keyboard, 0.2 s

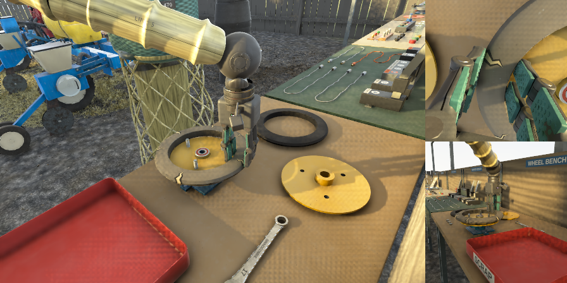R 43 359 481, 1 100 0, -90 1 44, 37. Base. Camera 462, -4 55 83, 100 7 0

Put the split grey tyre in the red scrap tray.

> a12 r26 s10 q2 x37
